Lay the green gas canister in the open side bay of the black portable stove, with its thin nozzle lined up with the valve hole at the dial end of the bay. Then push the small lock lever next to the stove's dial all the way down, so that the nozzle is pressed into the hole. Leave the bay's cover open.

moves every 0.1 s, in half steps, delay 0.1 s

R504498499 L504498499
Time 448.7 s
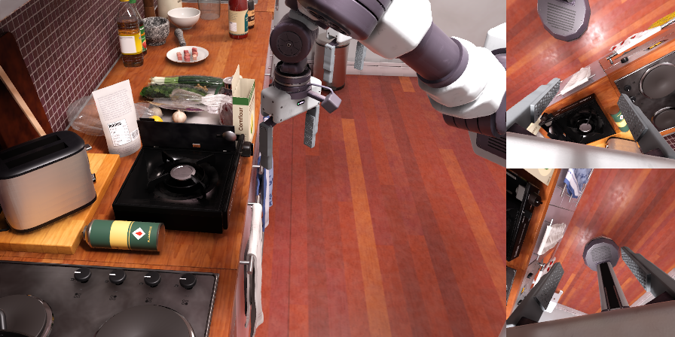C536 R554638534500600499575500566104e612560549 L516641449500600500425500434104e528545393

L503498501
L496498506505502502500
L486496515511502507500
L473494524517504511500
L457490534522506514500
L441486542528508520500e484546467
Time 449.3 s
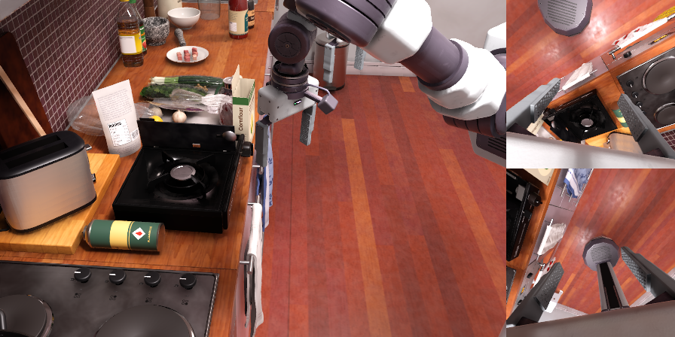C536 R554638534500600499575500566104e612560549 L513641451497600506424501436104e528547390

L425480547534508524500e483560457
L412470552538506531500e484570453
L399460550540504537500e484576453
L386450544540500543500e482588455
L372440534540496548500e481604458
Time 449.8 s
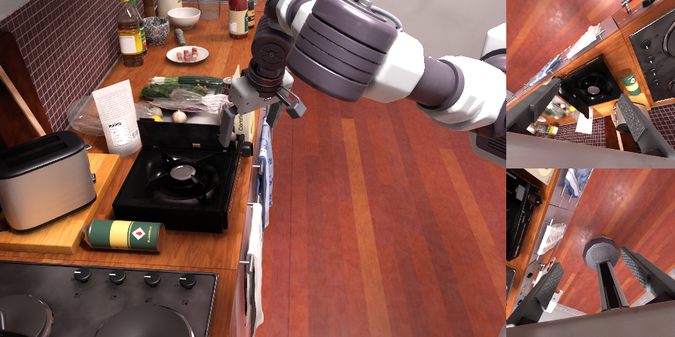C536 R554638534500600499575500566104e612560549 L494636463477591534419502441104e525561380

R504500501 L363436520539490550500e482616466
L355432502535484551500e483624474
L352438482529476551500
L355450462523468549500
L364468446515462543500e484638520
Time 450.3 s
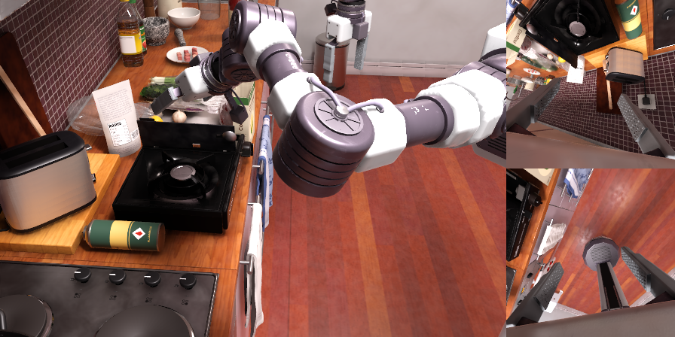C536 R554638534500600499575500566104e612560549 L459621466442561553427489433104e521588372

L376492435508458535500e485640537
L392516434500456525500e487628553
L413544439494456513500e486630570
L432566450486458503500e488624587
L452586466481462494500e491612603
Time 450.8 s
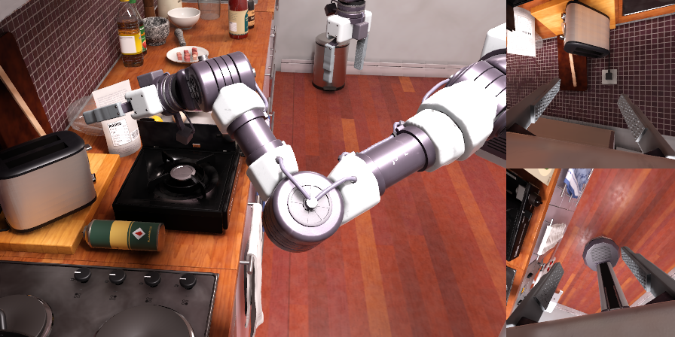C536 R554638534500600500575500566104e612560549 L428623451414541529460477411104e517626385

L471596483478466485500e495600614
L490596497479470478500e499582619
L505596507483474470500e502566620
L517594511491474463500e503550618
L525594510500474458500e507532612
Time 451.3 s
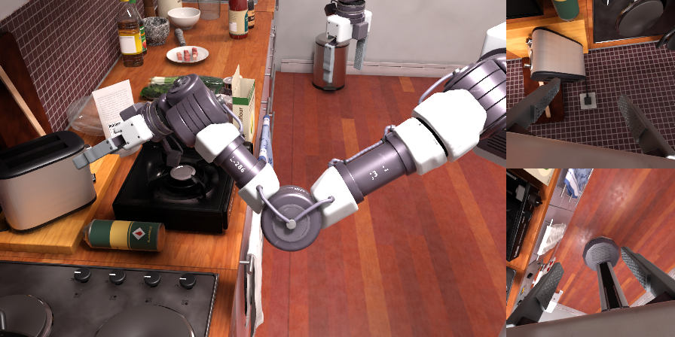C536 R554638534500600500575500566104e612560549 L422644448417556502476468408104e516643408

L534596512510472450500e507522604
L543596513518472447500e508512590
L550592516523474450500
L552580520522480454500
L548566523520484461500
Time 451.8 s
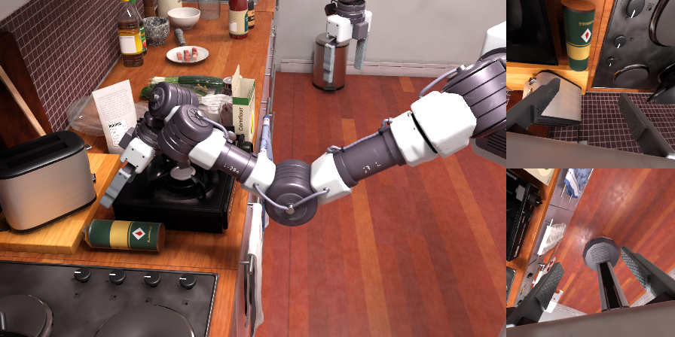C536 R554638534500600499575500566104e612559549 L430668452447585494486484402104e519650432

L544550523517490469500
L536536519511492477500
L525520512507496485500
L515508507
hold
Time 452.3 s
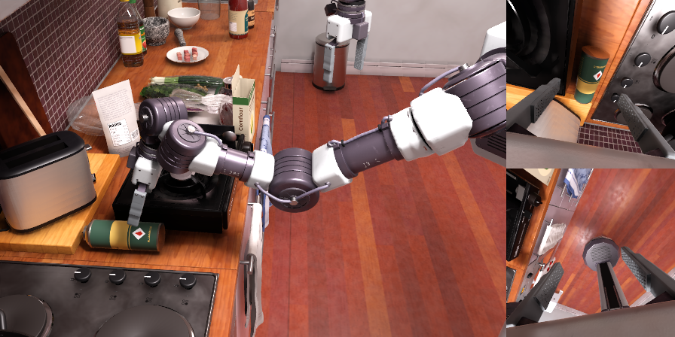C536 R554638534500600499575500566104e612559549 L438681457470595501493499400104e520650441

hold
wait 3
L506494498
hold
L506494500
hold
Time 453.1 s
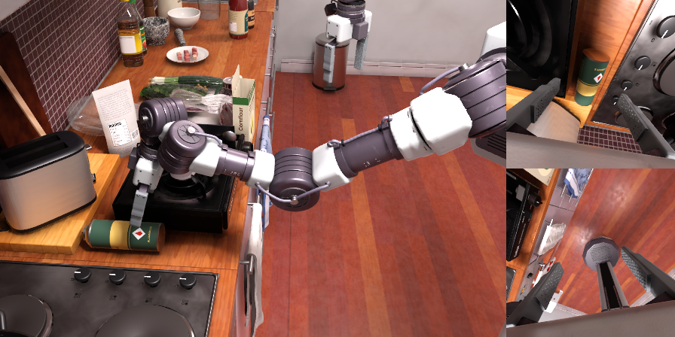C536 R554638534500600499575500566104e612559549 L439681457471596502493500400104e521650442

hold
hold
L494516496500500494482
L487538492499500485500
L479568488498500477500
L480588490500500475500e456436465
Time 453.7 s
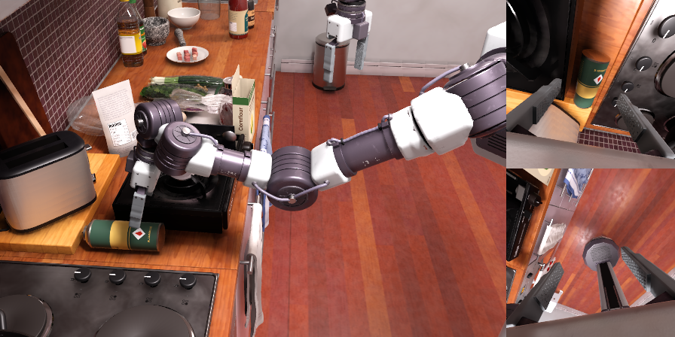C536 R554638534500600499575500566104e612559549 L437686456477597502493500400091e516645437

L490592489499500479500e467448480
L501582491500500487500
L507562495
L506544498
L506524498
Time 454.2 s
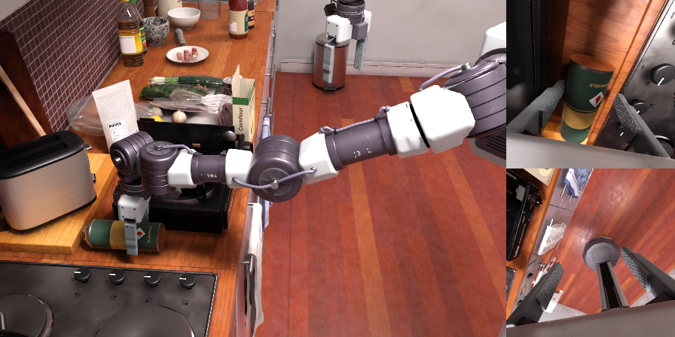C536 R554638534500600499575500566104e612560549 L434704455490600501493500400086e512638434

L506508498
hold
L506496500500500500464
hold
hold
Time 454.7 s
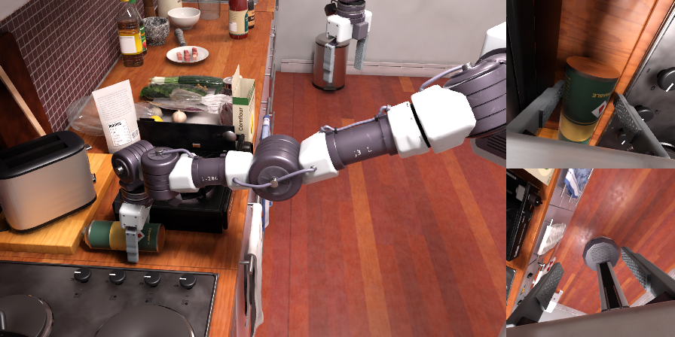C536 R554638534500600500575500566104e612560549 L434708455490599501493500400081e512637435

hold
hold
hold
hold
hold
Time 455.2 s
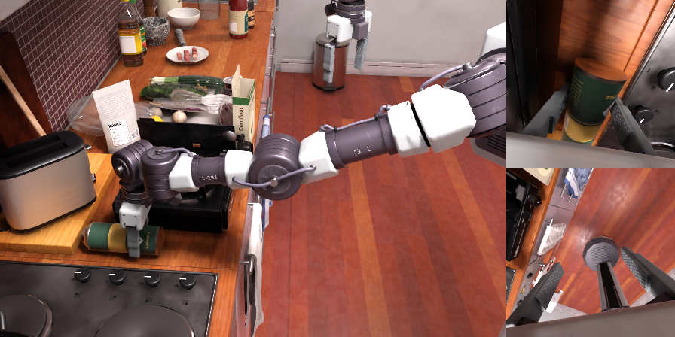C536 R554638534500600499575500566104e612560549 L434708455490599501493500400065e512637435

L506494500
L506478500
L506456500
L506430500
L508416499
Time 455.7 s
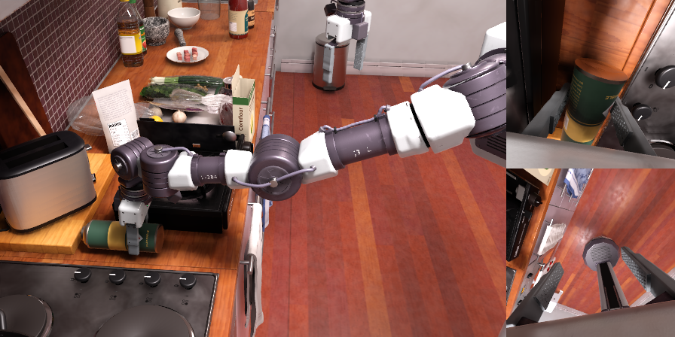C536 R554638534500600499575500566104e612560549 L434704455490600501493500400064e512638434

L508422499
L506440500
L506466500
hold
hold
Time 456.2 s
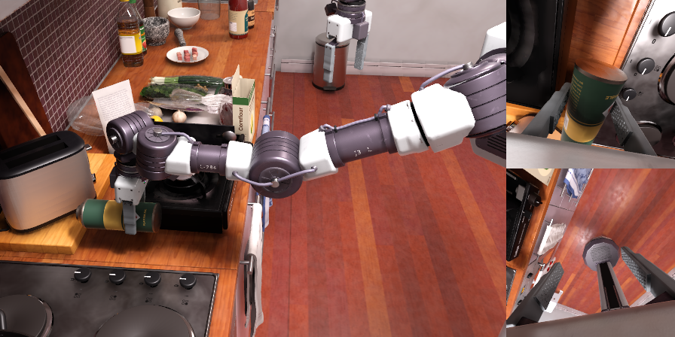C536 R554638534500600499575500566104e612559549 L435690455490600501493500400064e511637436

hold
hold
hold
L506494500499500503500
L507494502
hold
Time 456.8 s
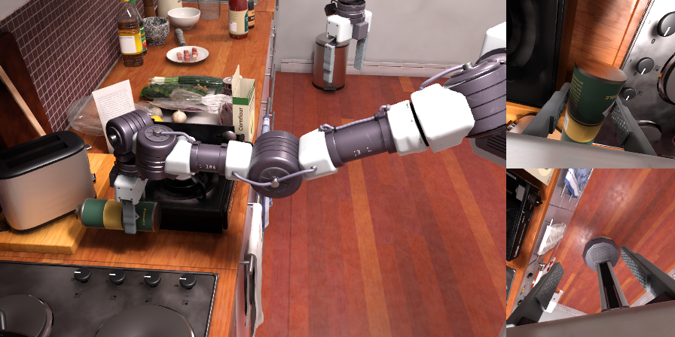C536 R554638534500600499575500566104e612559549 L434690455490599501493500400064e512637436

hold
hold
L512480498501512502500
L516466499501526502500
L521454499501546502500
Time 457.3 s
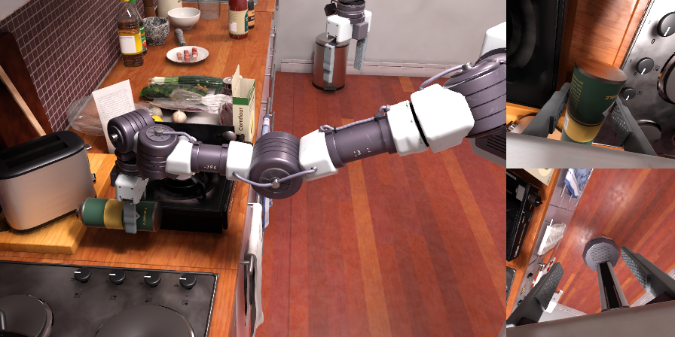C536 R554638534500600499575500566104e612559549 L435690455490599501491500400064e512638436

L523454498500558500500
L521464499500566500500
L519478500500568500500
L517488500500568500500
L515488499500568500500e481464483
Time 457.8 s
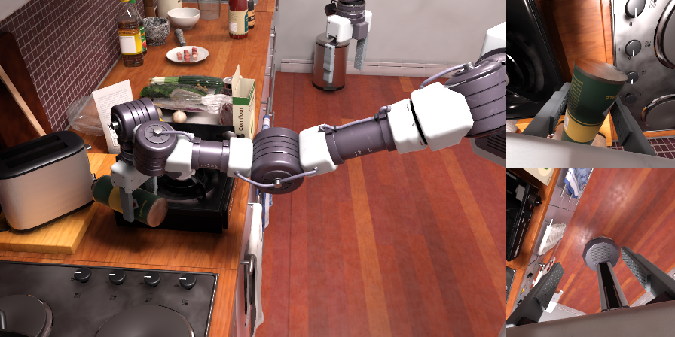C536 R554638534500600499575500566104e612559549 L439682455491599506441500419064e511635438

L516490498500568500500
L516488498500568500500
L519488500500568500500
L518488498500566500500
L518488498503566501500
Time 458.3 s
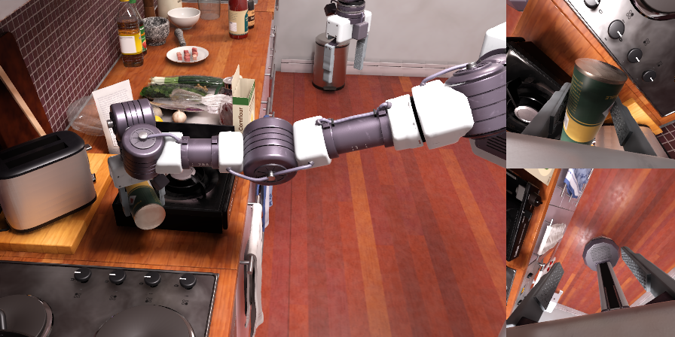C536 R554638534500600499575500566104e612560549 L441681455496599509406500465064e507627434

L518490498503568501500
L518492498500568500500
L520494497500568500500
L520496497500568500500
L518498498503568501500
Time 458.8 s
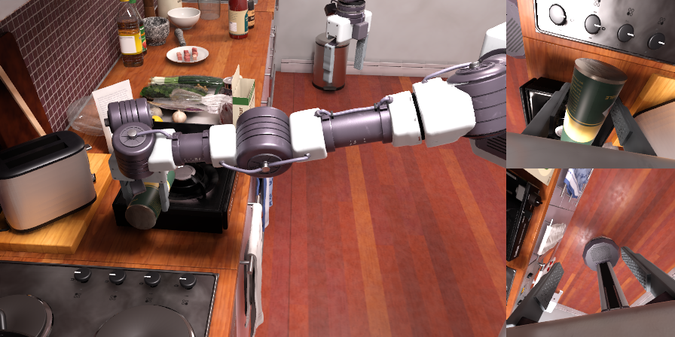C536 R554638534500600499575500566104e612560549 L444680454502599510403500522064e505620430

L518502496500566500500
L518502496500566500500
L520502495500568500500
L520500495502568499500
L520500495502568499500
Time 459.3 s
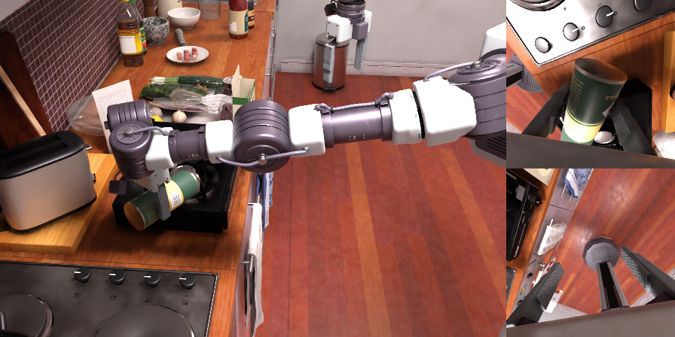C536 R554638534500600499575500566104e612560549 L446682453507599507426500567064e504618429

L518500496502568499500
L518504496500568500500
L518510496500568500500
L518540496500564500500
L516570497500558500500e515558512
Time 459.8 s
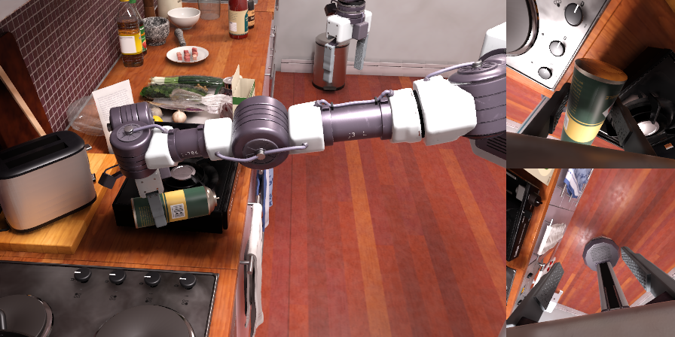C536 R554638534500600499575500566104e612560549 L449684452510599503475500597064e504616430

L514590497501544502500e520570508
L510590499501530502500
L508574497501516502500
L506552498
L506524498
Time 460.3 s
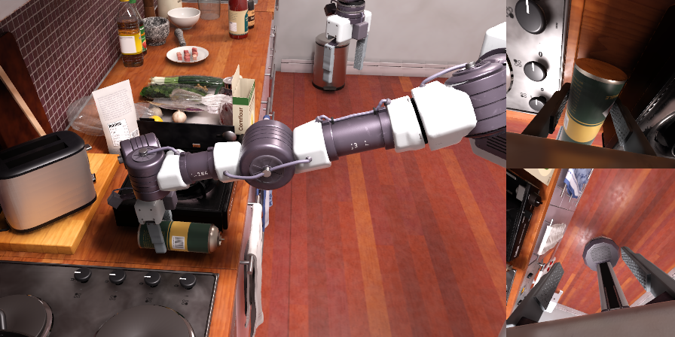C536 R554638534500600499575500566104e612560549 L450705452510599499510500600064e508630431

L508508499498500501514
hold
L508496499500500500500
L506496500
L506496500501500502500
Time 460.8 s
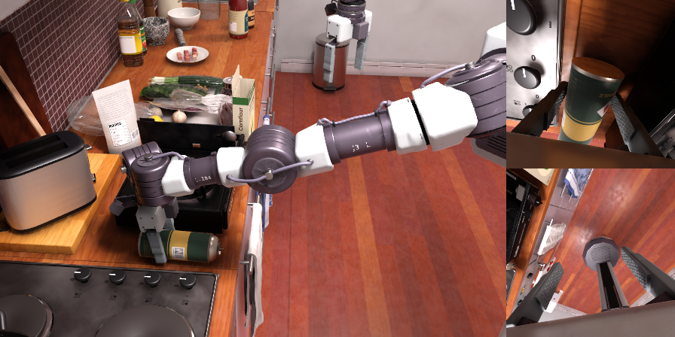C536 R554638534500600499575500566104e612560549 L451708452510600499510500599078e508631431

L507492502501500508500
L511490500503500514500
L513486500503500520500
L513482508505502526500e539578510
L513482506504502530500e566610538
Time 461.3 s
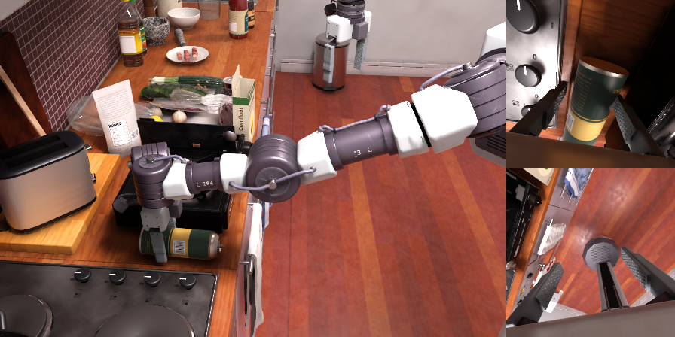C536 R554638534500600499575500566104e612560549 L451706452499600500510500599078e513640430

L518486496504498535500e586620559
L521484488502498537500e591606553
L522480490501498540500e585588530
L519474493501498540500e576574499
L515474495503500539500e569566467
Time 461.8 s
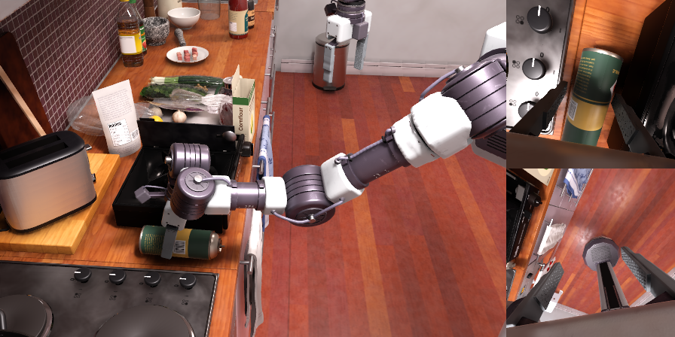C536 R554638534500600499575500566104e612560549 L454703452469595503510500600078e533664440

L514474497504502535500e559556444
L513480500503502527500e541540435
L510484503502500518500e525522443
L507492502501500510500e508510463
Le500502483
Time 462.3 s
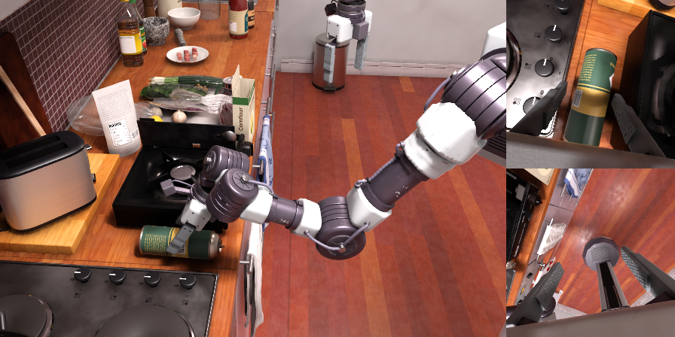C536 R554638534500600499575500566104e612560549 L456699451448586505510500600078e543673431

hold
hold
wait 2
L502494499
L501494497
hold
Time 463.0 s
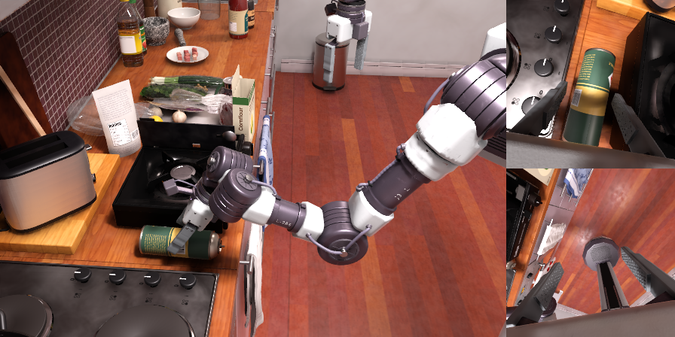C536 R554638534500600499575500566104e612560549 L456699451447585505510500600078e543674429

hold
hold
L501504504499502498500
L501510508501504496462
L502508506
hold
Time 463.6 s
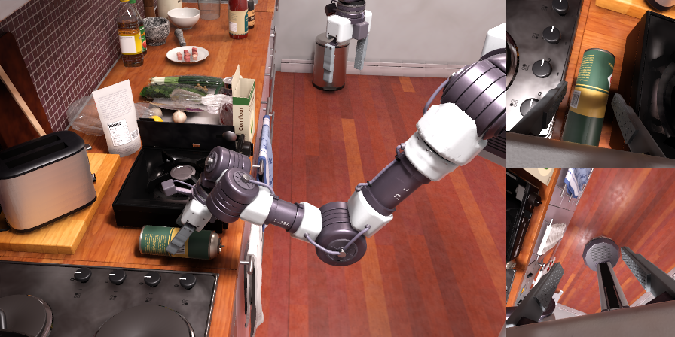C536 R554638534500600499575500566104e612560549 L455700452449586506511500599074e542673428

hold
L504496501
hold
hold
hold
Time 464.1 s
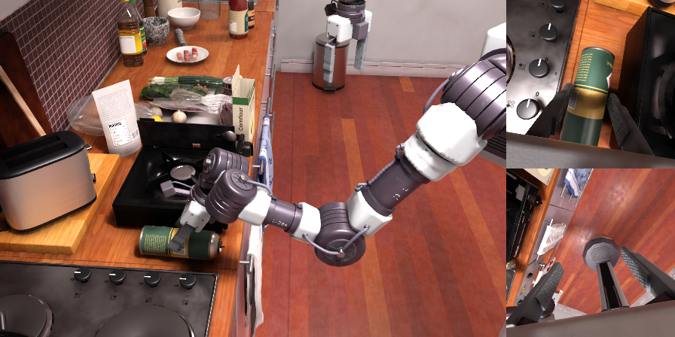C536 R554638534500600499575500566104e612560549 L455700452449586506512500599059e542673428

L504494501e503502501
L504480501e505502526
L504464501e505498556
L502442499e500490578
L504434501e497486577
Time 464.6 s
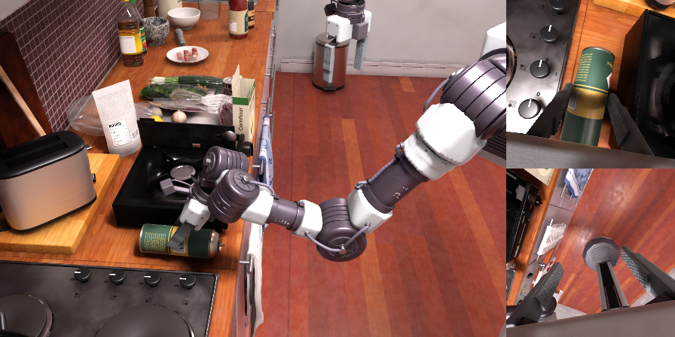C536 R554638534500600500575500566104e612560549 L455698452449586506512499599059e543673433

L506438498e496484556
L506450498e494486536
L505470496e493492515
Le494496502
hold
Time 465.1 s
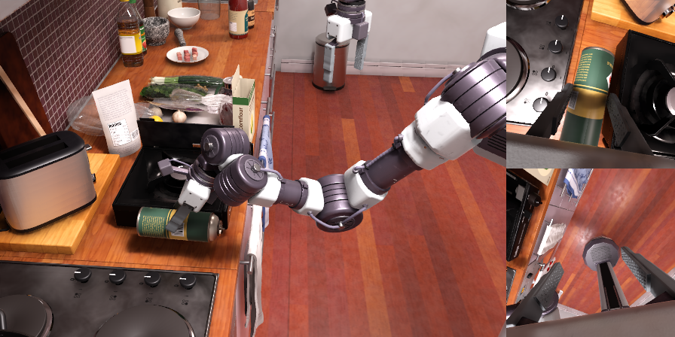C536 R554638534500600499575500566104e612560549 L456687452449586506512500599059e543670448

hold
hold
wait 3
L503496501
hold
hold
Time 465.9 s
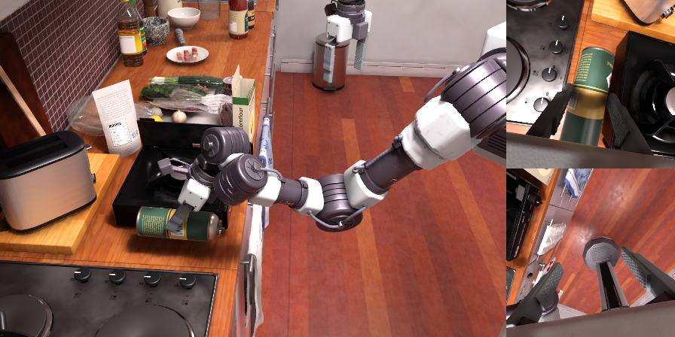C536 R554638534500600499575500566104e612559549 L455687453449586506512500599059e543670448

hold
R513494519e509492501 L500474506
R521488541e523478507 L493452517
R531480570e537462508 L487422534
R538474591e545454508 L484406550499498503500
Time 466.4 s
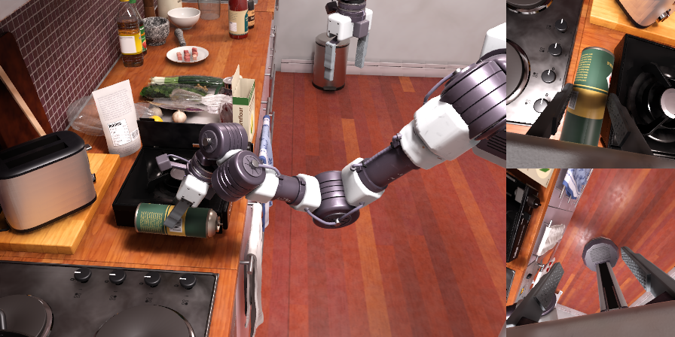C536 R556637539500600500575500566104e617555550 L454682455449586506512499599059e540666452

R541472600e544464510 L481404568
R540472596e534480513 L483416584500498500500
R533478577e523492511 L486430598
R524484555 L488440606
R514492529 L493450608501500502500
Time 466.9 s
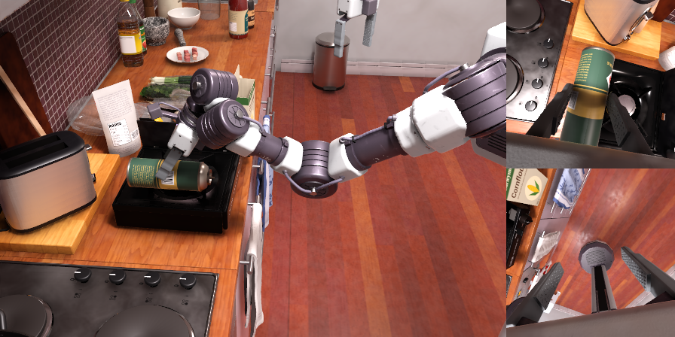C536 R564631560500600499575501566104e626549553 L449662474449586505510500599059e530653460

L497456611
L500462616
L503468618
R506498498 L507478623500502500500
L511486623498502501500
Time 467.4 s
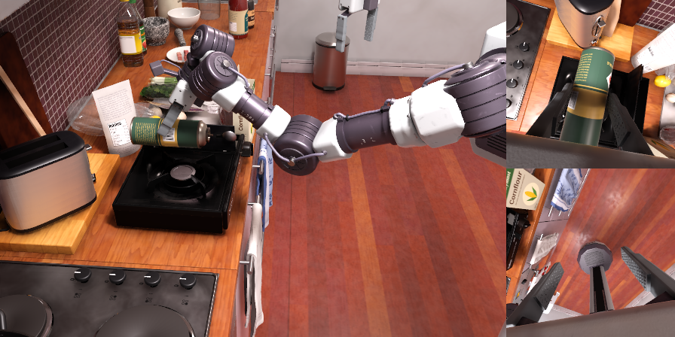C536 R565631563500600500575500566104e626549554 L448654502449586504510501600059e523640465

L512490621
L515492622
L514500618
L516506611500502500500
L514508588501500502500
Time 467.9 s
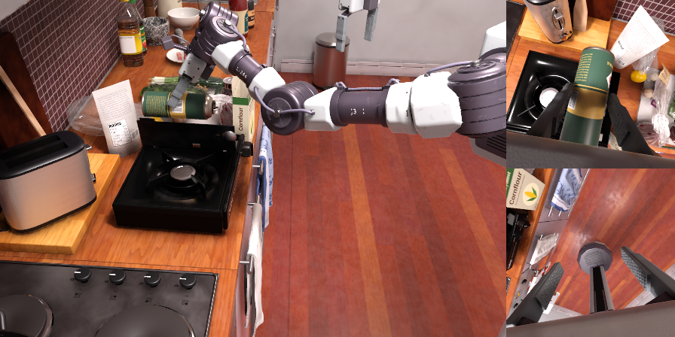C536 R565631563500600500575500566104e626549554 L449653529449586503510502599059e520625472

L512506564
L509502533
hold
hold
hold
